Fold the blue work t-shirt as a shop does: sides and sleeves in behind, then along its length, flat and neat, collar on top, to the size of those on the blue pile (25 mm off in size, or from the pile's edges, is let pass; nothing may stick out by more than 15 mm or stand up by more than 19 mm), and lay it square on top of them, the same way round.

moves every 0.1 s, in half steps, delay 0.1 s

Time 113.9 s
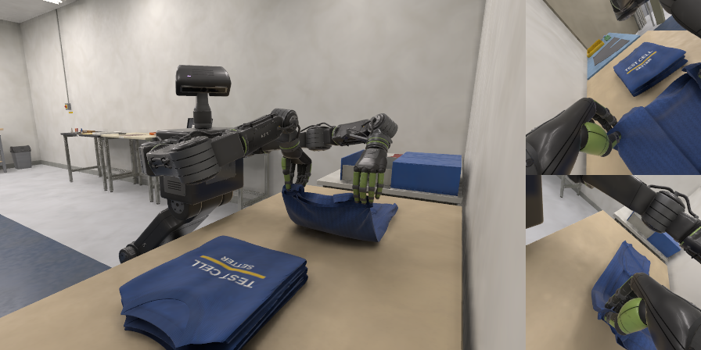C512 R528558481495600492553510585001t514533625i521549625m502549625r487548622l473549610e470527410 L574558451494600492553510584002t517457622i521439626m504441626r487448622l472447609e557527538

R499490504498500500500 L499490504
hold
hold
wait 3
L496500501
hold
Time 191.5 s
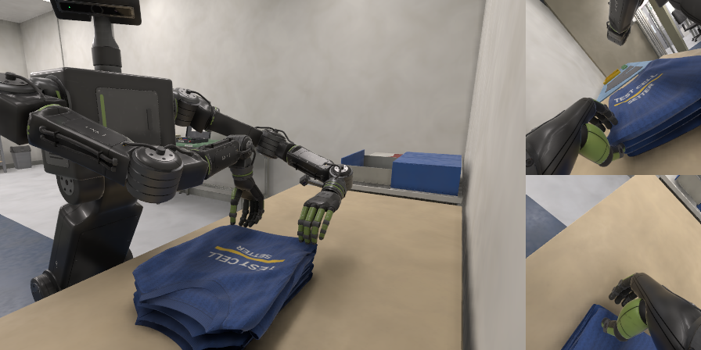C512 R488580460478591465548541578034t515522624i521571625m504572625r488572621l472574609e455530389 L535579427475588460546547575034t515478624i521429625m504429625r488428622l472426609e511529513

R495458497507500494500e508474482 L501462506r500489499l501492500
R493448496511500493500r500504500e511458470 L499454504l500497500
R486444487515502492500e509450454 L498450500501500498500l500498500
R479442474516502490500e499456436 L497450495503500497500
R467444459518500489500e486460419 L494454491505500497500
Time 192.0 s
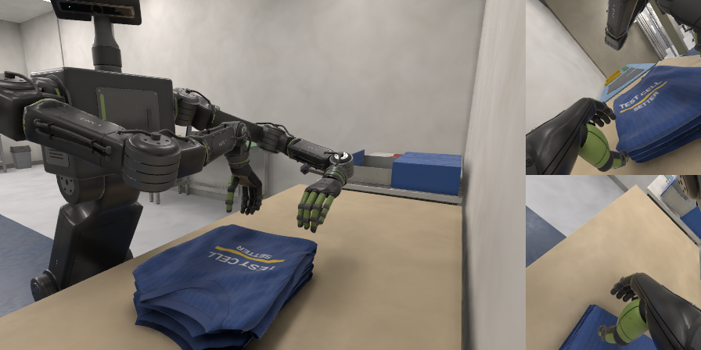C512 R487567458485596475551529581060t515510624i521584625m504584626r488585621l472587609e456520377 L535568428476589460547546575060t515491624i521416625m504416625r488415621l473414609e512523517

R455446445518500491500e471480410 L493456489505500497500
R449454434518500491500e454508408 L493460487505500497500
R446460431518500489500e444514407 L490464486
R448470433516500490500 L491470488504500499500
R451478436516500492500 L493474489503500497500
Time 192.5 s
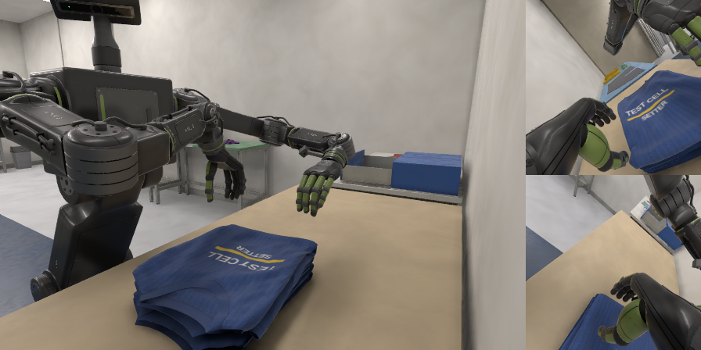C512 R476555444494599491553511584060t515509624i521584625m504584626r488585621l472587609e446519356 L534558425478591464548542577060t515491624i521416625m504416625r488415621l473413609e513519517

R453480437515500492500 L493476487503500497500
R454484439513500493500 L493480487
R454486439513500493500 L491482488502500500500
R453486437515500492500 L491480488501500498500
R453488437515500492500 L490480486503500497500
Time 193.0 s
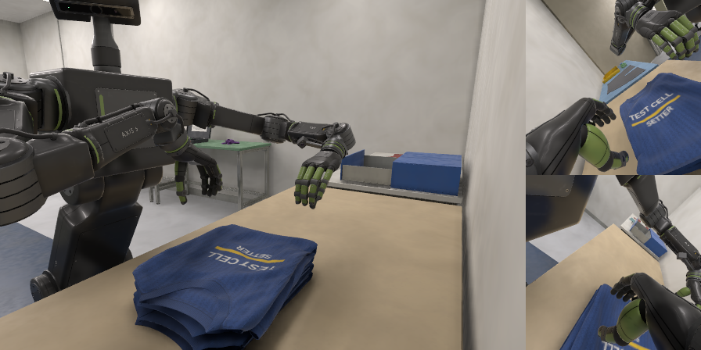C512 R463550426504600506553493585060t515509624i521584625m504584626r488585621l472587609e418522332 L533552422479592467549539578060t515491624i521416625m504416625r488415621l473413609e515516516

R453490435513500493500 L490482486
R453490434513500493500 L492484485502500500500
R454490433515500492500 L493486487501500498500
R454494433515500492500 L493488487501500498500
R454496433515500492500 L490490486501500498500
